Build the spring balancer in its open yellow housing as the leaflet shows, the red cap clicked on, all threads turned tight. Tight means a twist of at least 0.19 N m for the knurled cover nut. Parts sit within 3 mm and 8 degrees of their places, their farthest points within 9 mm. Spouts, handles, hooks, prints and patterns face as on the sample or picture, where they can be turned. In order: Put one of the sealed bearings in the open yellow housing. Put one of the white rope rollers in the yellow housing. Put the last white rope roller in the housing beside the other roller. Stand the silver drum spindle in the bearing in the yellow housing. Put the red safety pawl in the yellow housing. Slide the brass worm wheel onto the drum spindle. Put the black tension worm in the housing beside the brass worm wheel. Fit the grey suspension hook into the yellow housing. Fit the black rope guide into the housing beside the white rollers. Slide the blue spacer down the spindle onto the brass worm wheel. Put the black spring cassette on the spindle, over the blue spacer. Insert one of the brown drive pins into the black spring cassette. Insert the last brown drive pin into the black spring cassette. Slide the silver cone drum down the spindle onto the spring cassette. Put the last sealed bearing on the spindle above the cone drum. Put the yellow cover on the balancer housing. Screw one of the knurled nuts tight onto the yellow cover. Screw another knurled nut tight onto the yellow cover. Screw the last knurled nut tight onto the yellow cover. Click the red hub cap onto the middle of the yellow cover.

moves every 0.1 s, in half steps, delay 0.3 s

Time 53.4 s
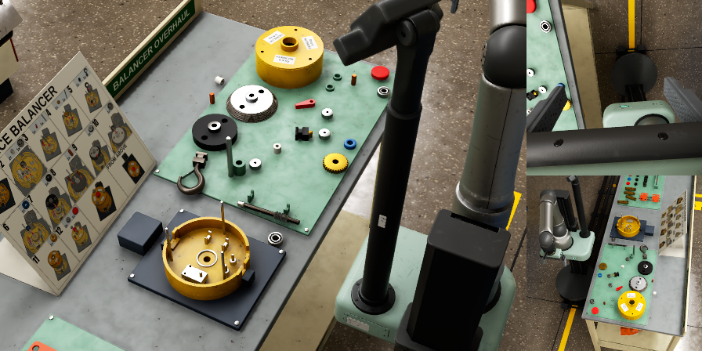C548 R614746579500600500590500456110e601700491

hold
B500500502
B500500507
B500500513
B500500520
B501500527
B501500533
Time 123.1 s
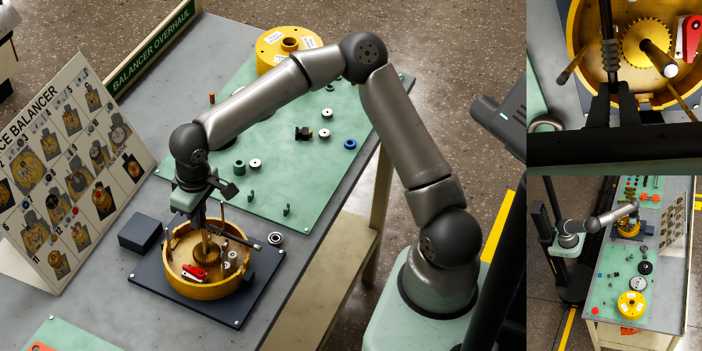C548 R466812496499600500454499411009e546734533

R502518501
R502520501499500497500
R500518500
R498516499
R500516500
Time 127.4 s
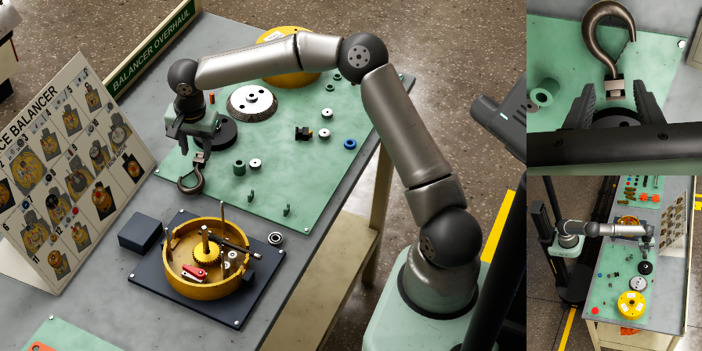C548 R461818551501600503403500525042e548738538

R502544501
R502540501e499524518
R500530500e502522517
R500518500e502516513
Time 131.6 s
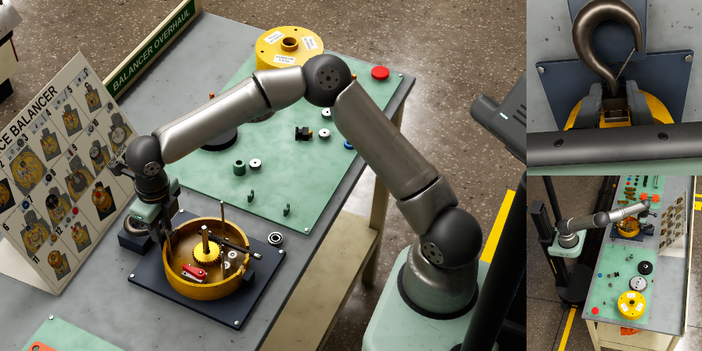C548 R446819495502600499545500589027e529739523

hold
R500500500
hold
hold
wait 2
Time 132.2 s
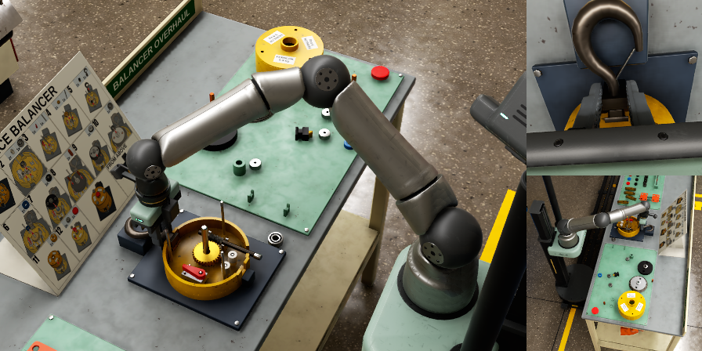C548 R446821494502600499546500589027e528740523

hold
hold
hold
R500500500500500500516
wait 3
R500496500
R500482500
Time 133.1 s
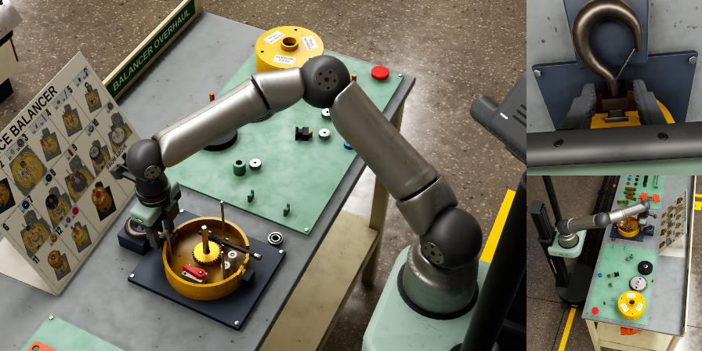C548 R446821494502600499546500589043e528740523

R504462505
R514444512500498500500
R529438522500496500500
R547460539500492500500
R564488558500490500500
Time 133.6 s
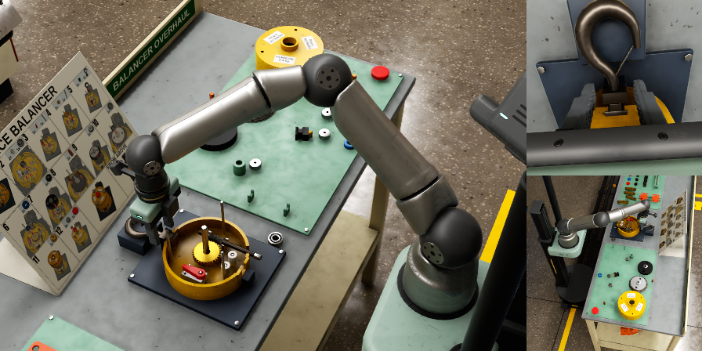C548 R447817495501600499546500589043e530738523

R577504576500490500500
R586508585500488500500
R589512592500486500500
R586512592500486500500
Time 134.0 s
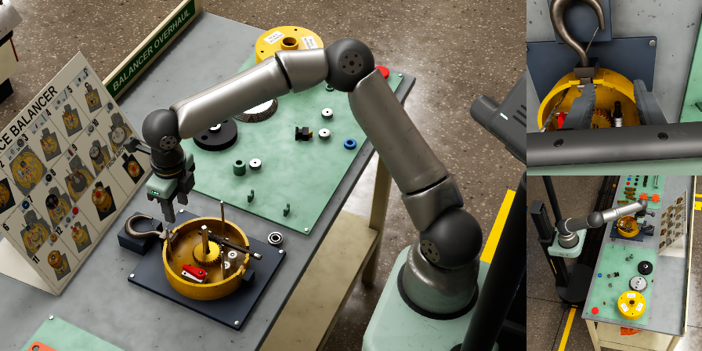C548 R456808503501600499541500591043e541732527

R586512592500486500500
R586512592500486500500
R586512592501488498500
R584512593501488498500
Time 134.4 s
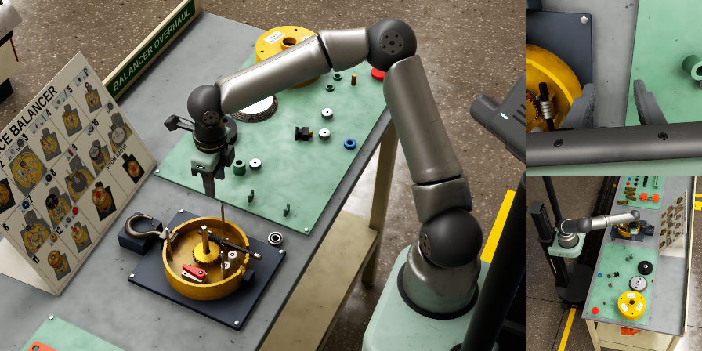C548 R476810523501600500532500595043e562728536

R584512593500486500500
R586512592500486500500
R586512592500486500500
R583512591500488500500
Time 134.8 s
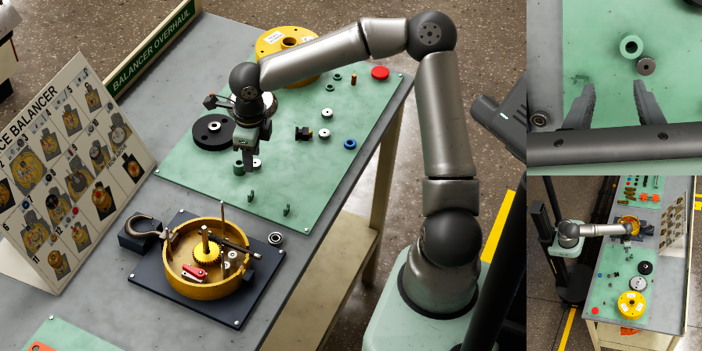C548 R495813543501600500522500597043e581728541

R579512586500488500500
R570510577503490499500
R550508555503492499500
R530504532
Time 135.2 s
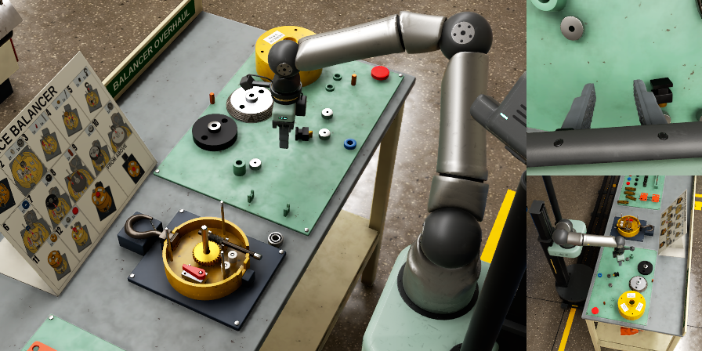C548 R514816563500600499512501599043e599732544

R514502517500498500500
R504502505
hold
hold
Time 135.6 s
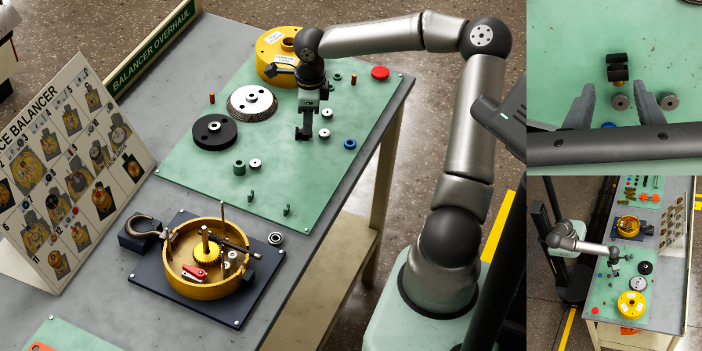C548 R526817576500600500506500600043e608735545

R500514500
R500530500
R500540500
R501542498
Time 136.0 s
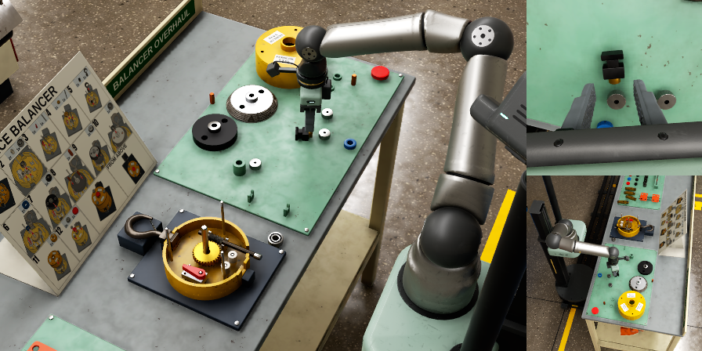C548 R526818576500600500505500600043e608735545

R501534498
R500522500
R500512500
hold
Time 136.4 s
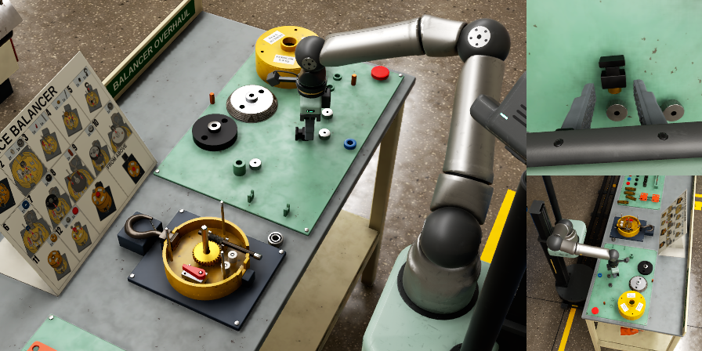C548 R526826576500600500505500600043e607738548

hold
hold
R500500500500500500460
R500500500500500500460
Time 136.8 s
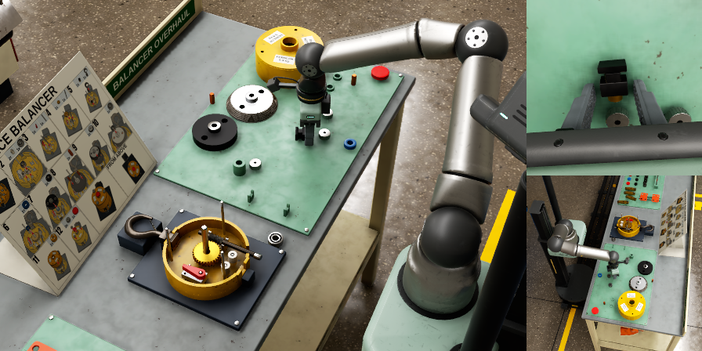C548 R526829576500600500505500600043e607739548

R500500500500500500460
hold
R497494494
R493482483500502500500
R486472458500506500500
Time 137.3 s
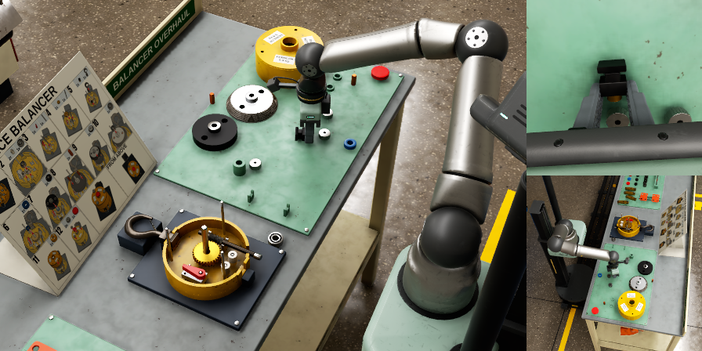C548 R526829576500600500505500600026e607739548

R480468428500508500500
R471470402500510500500
R467474389498512499500
R465476383498514499500e470460468
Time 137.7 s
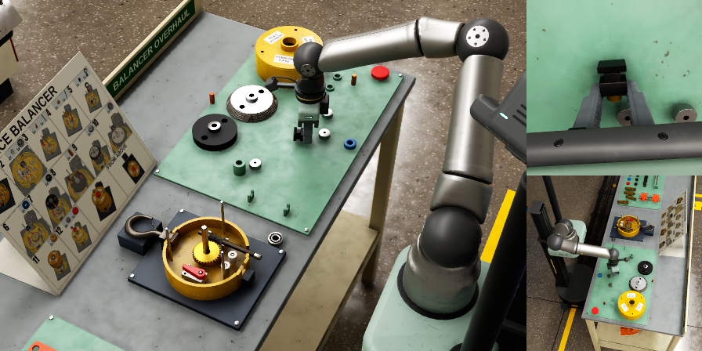C548 R525825572500600500507500600026e606736546

R464478382498514499500e465462467
R465480383499514502500e460462465
R464482382499514502500e457462461
R465482381498514499500e452464458
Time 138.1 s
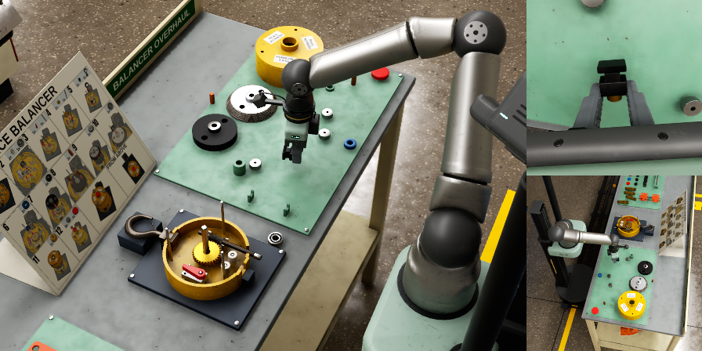C548 R518819548500600501516499599026e601726539

R464482382498512499500e449468456
R465480383500512500500e449470456
R465480383499514502500
R464482382499514502500
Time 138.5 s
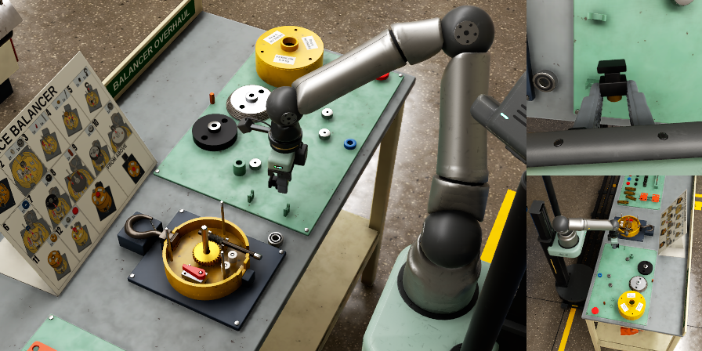C548 R510815522500600500527499596026e591718530

R464484382498514499500
R465488385498512499500e439486453
R469496394499512502500e442492460
R475504416499510502500e449496468
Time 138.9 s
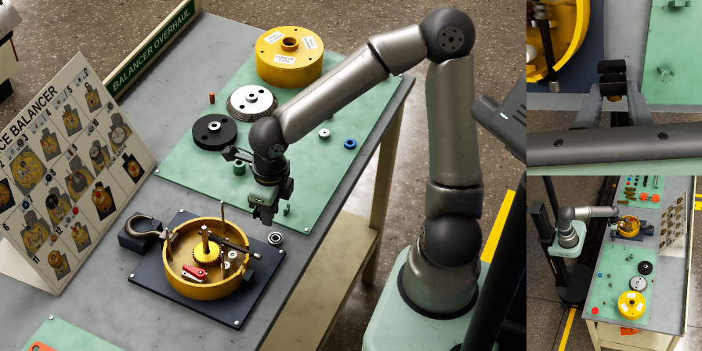C548 R502811496500600501537499593026e579711518

R483512448e463502480
R491514475500502500500e477504492
hold
hold
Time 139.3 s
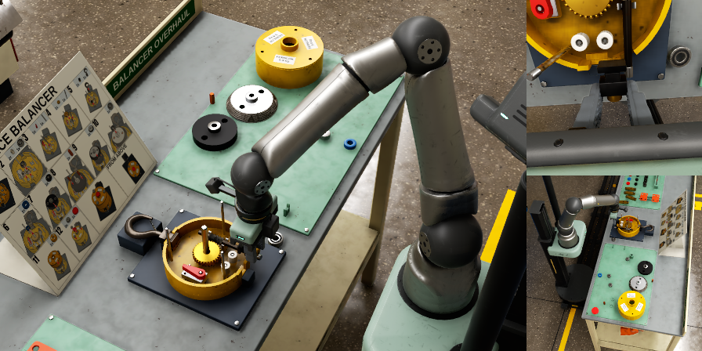C548 R495810473500600501545499589026e566708509

hold
R500500500
R500502500
R500512500
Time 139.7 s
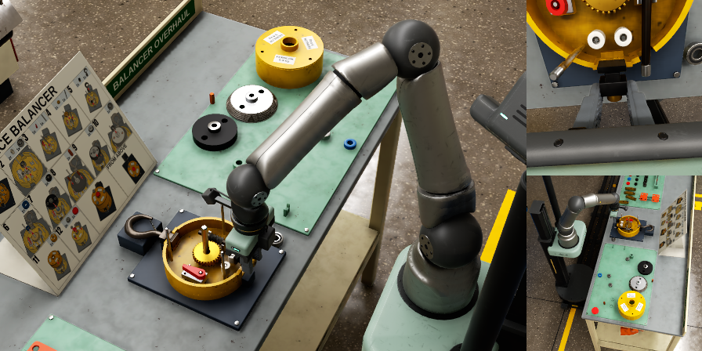C548 R493812470500600500546500589026e563709508

R501522498500498500500
R501522498
R500520500
R499518502
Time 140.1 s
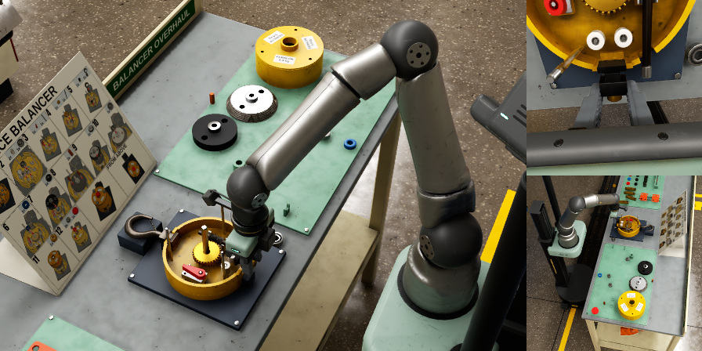C548 R493813470500600501546499589026e562709508

R500518500
R500520500
R500522500
R500522500
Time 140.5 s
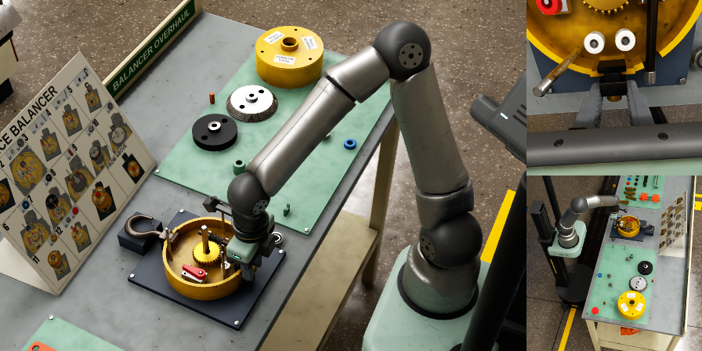C548 R494818470500600501545499589026e559710509

R500520500
R500516500
hold
hold
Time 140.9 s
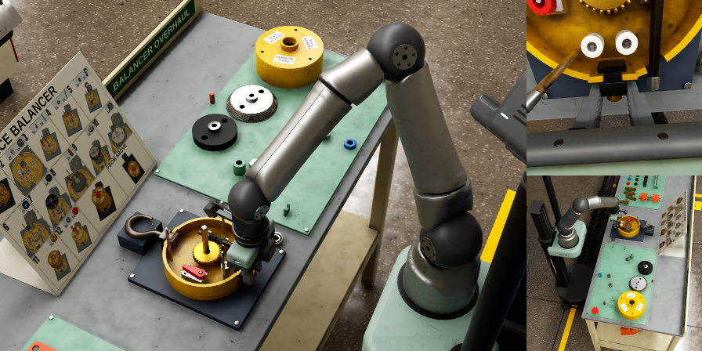C548 R494821470500600501545499589026e557712509

R500508500
R500502500
R500500500
hold
hold
R500500500500500500510
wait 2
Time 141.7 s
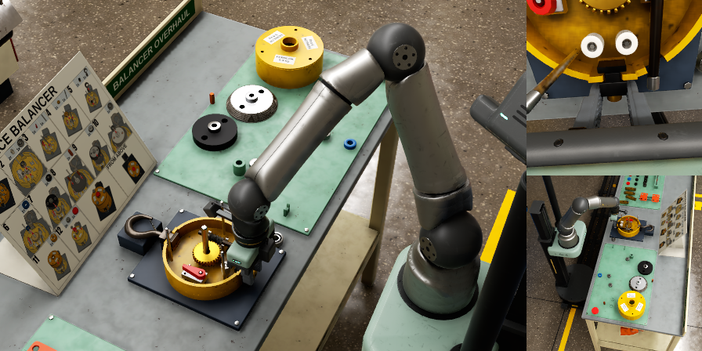C548 R494821470500600501545499589026e557712509

hold
R500490500
R500472500
R503446504
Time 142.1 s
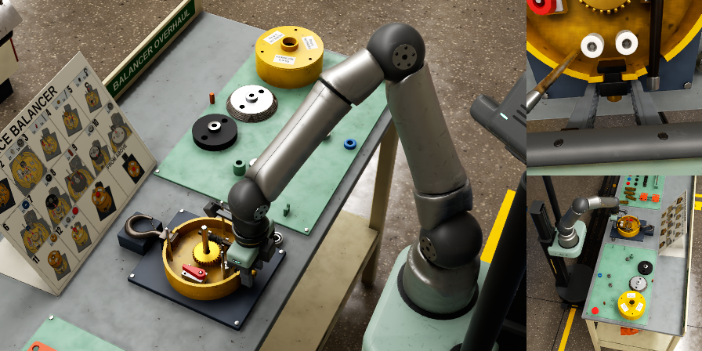C548 R494821470500600501545499589036e557712509

R507422513
R519426533
R534452559
R545482584498500499500e578502533
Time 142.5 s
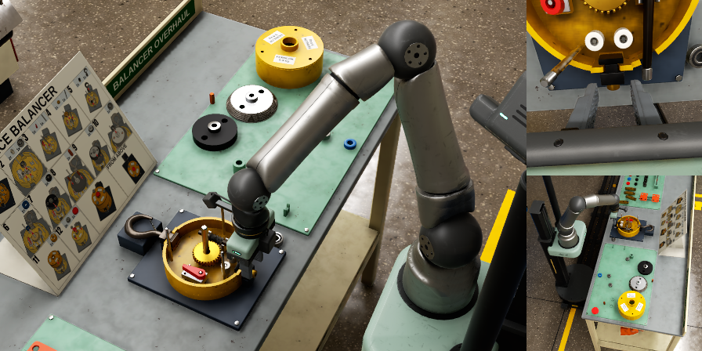C548 R494812471500600501545500589036e562710508

R558506602e579514552
R561516610e581520553
R562518611e581524548
R562520611e581526544
